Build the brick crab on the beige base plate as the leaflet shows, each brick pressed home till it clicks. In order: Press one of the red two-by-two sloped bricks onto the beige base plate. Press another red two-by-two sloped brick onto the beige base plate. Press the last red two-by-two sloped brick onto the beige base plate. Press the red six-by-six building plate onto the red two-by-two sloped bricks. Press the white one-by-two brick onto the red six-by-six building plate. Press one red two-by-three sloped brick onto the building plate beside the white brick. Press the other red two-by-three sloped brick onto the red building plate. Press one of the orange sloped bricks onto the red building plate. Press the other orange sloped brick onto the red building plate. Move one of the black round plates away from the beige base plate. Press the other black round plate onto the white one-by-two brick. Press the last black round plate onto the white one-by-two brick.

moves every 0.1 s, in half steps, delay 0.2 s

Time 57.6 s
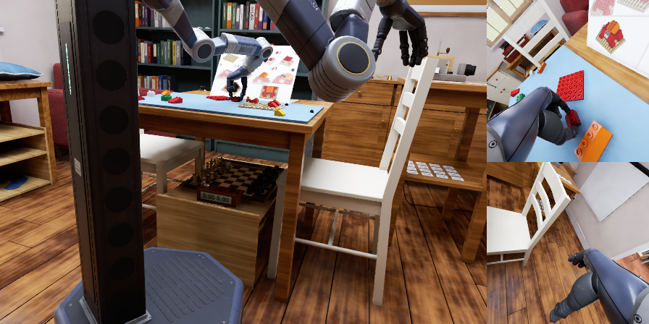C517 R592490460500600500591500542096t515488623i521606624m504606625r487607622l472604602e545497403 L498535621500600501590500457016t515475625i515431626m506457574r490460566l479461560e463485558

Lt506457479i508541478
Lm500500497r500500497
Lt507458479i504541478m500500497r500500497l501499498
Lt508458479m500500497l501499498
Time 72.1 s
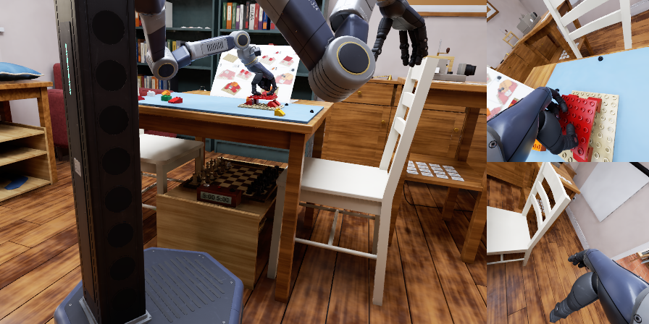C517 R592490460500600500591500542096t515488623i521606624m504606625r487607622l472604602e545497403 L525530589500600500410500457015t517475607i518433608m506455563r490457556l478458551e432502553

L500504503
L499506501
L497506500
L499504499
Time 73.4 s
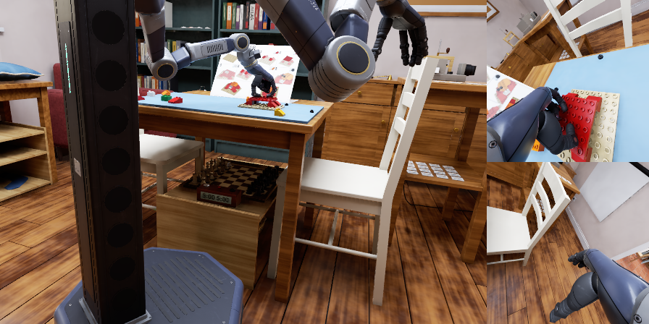C517 R592490459500600500591500542096t515488623i521606624m504606625r487607622l472604602e545497403 L525532590501600501410501456015t517474607i518433608m506455563r490457556l478458551e432503552

L499530499
hold
hold
L497514500t501487495i502514494
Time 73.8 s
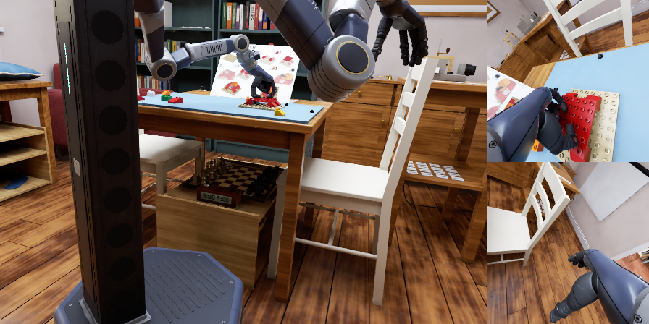C517 R592490459500600500591500542096t515488623i521606624m504606625r487607622l472604602e545497403 L525533590501600501410501456015t517474606i518433608m506455563r490457556l478458551e432503552

L499502499499498501500t500499500i500501500
L499498499t500502500i500499500
L499492499t500503500i500497500
L496476499t500505501i500495500
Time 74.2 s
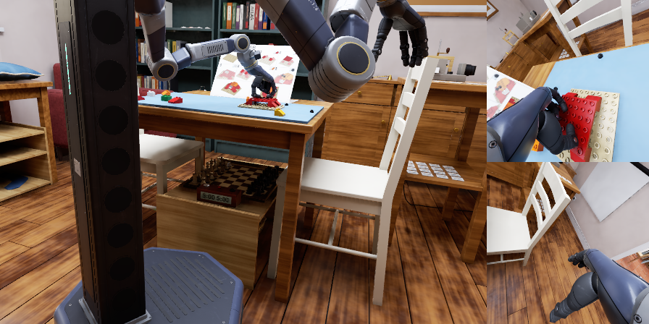C517 R592491460500600500591500542096t515488623i521606624m504606625r487607622l472604602e545497403 L525533590500600500410500456016t517475607i518433608m506455563r490457556l478458551e432503552

L497460500t499504500i499494500m500501503r500502502l500501502
L499458499t500502499m500501507r500501504l500501503
L499466499i499498499m500502507r500503505l501502506
L499480499m500500506r500501506l500501503
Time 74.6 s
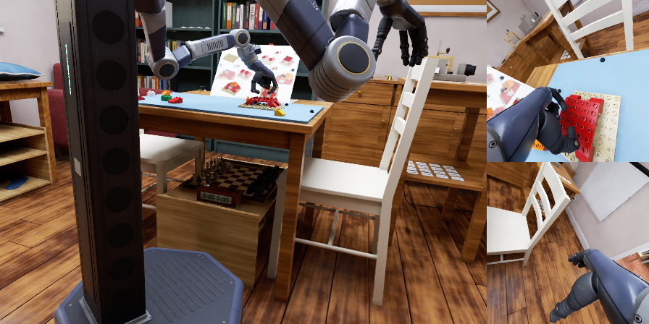C517 R592490460500600500591500542096t515488623i521606624m504606625r487607622l472604602e545497403 L525527590500600500410500456023t517479607i518428608m506456564r490458557l478458552e432502553

Lm500500505l501502504
Lm500499504r500500504l501501503
Ll501501503
Lr500500502
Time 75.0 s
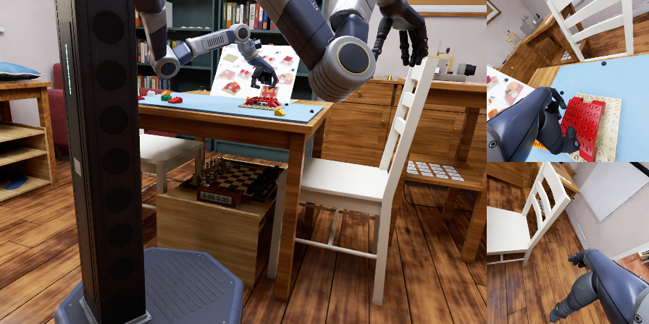C517 R592490460500600500591500542096t515488623i521606624m504606625r487607622l472604602e545497403 L525524590500600500410500456023t517480606i517427607m506457572r490460563l478461557e433500555

Ll500500501
Lt500500501i500499502
Lt500505509i498493511
Lt501515516i497481516
Lt500526516i499475514
Lt499526509i501480506
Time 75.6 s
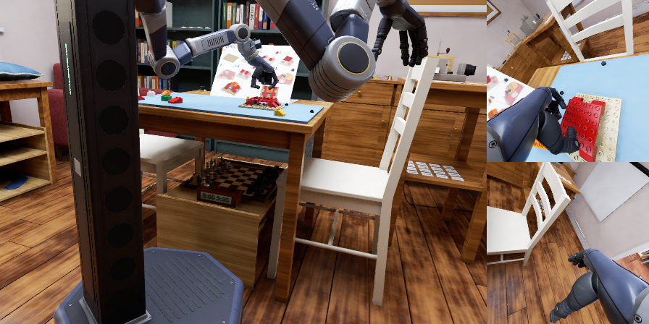C517 R592490460500600500591500542096t515488623i521606624m504606625r487607622l472604602e545497403 L525524590500600500410500456025t517480608i516424611m506456574r490460566l479461559e433500555

hold
Lt498508499i500494499
Lt499503499
hold
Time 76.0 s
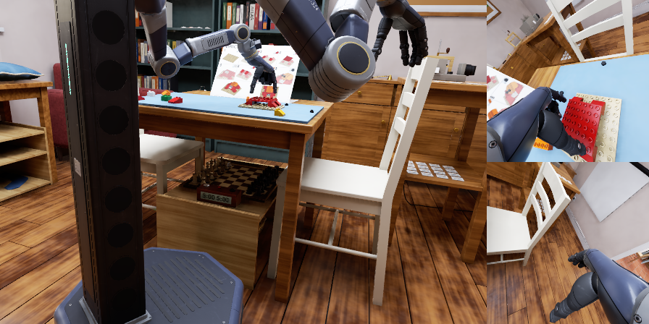C517 R592490460500600500591500542096t515488623i521606624m504606625r487607622l472604602e545497403 L525524590500600500410500456068t516510624i516398625m506456574r490460566l479461559e433500555

hold
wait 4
L489498503500498500500t499489501i500512502
L475498507500492500500t499483501i500518502
L453500514500480500500i500516501
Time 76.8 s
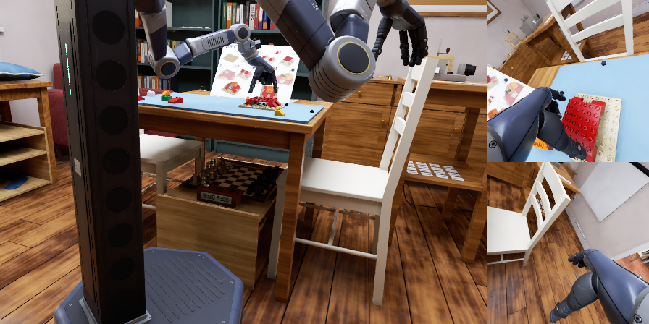C517 R592490460500600500591500542096t515488623i521606624m504606625r487607622l472604602e545497403 L525524590500600500410500456072t516512623i515394624m506456574r490460566l479461559e433500555

L433500520500466500500t500487500i500511500e466518475
L411500527500454500500t500497500i500505500e460524464
L393500532500444500500t501486500i501512500m500500499r500500499l500500499e462530455
L384500536500438500500t500495500i500503500m499500500r499500500l500500501e469530451
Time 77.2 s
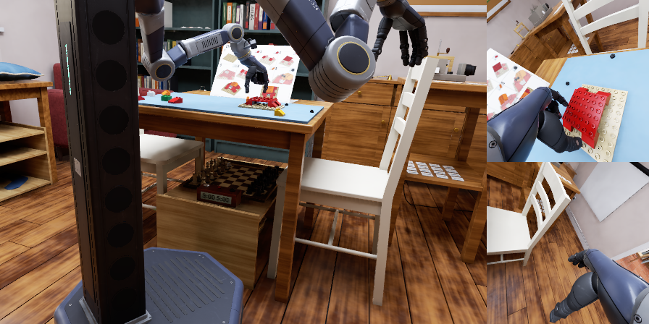C517 R592490460500600500591500542096t515488623i521606624m504606625r487607622l472604602e545497403 L513524594500600500421500439043t515493624i515414625m506456574r490460566l479461559e425505548

L380500537499436501500i500504500l500500501e475524453
L379500536499436501500t500491499i500511499m500500499l501500500e481518458
L377500537500436503500t501478496i502525495m501500497r500500497l501500497
L379500539500436503500t500497500i500503500m501500500r501500500l500500499
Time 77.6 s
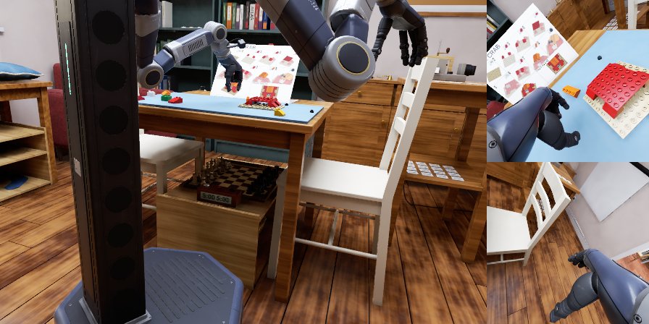C517 R592490460500600500591500542096t515488623i521606624m504606625r487607622l472604602e545497403 L488524601501600500456500410033t515486624i515420626m506456574r490460566l479461560e419511537

L379500539501436501500t500508501i500489501m500500502l500500501
L380500537500436500500i499484502r500500502
L377500537499434501500l500500501e489496503
L377502537499434501500e485492514
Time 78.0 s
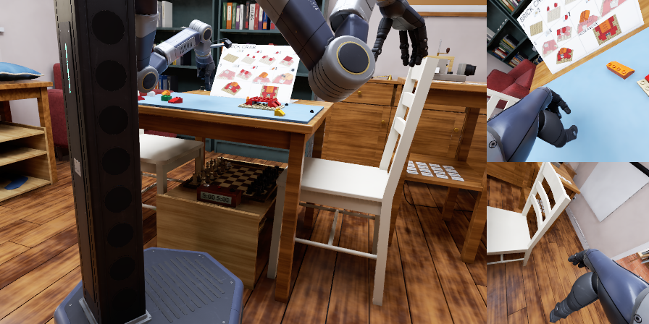C517 R592490460500600500591500542096t515488623i521606624m504606625r487607622l472604602e545497403 L465524608501600500497500400021t515478624i516429625m507456573r490460565l479461559e418513532

L379500539500436503500e485490519
L379500539500436503500e487486526
L380500537501436501500e487482532
L381500536500438500500e486478536
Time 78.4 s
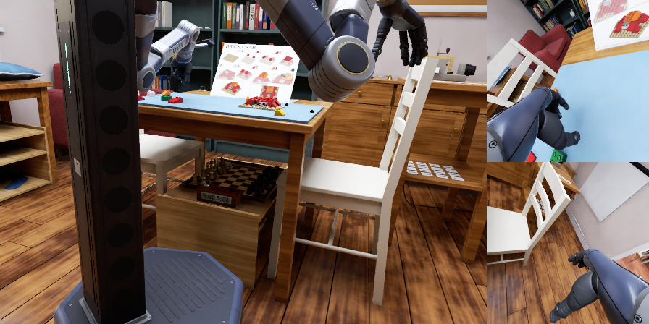C517 R592491460500600500591500542096t515488623i521606624m504606625r487607622l472604602e545497403 L439525616500600500545499411032t515486624i515421625m506456574r490460566l478461560e415512534

L388500534500440500500e485474540
L405504528501450501500
L426510522500462503500
L457516512499476501500
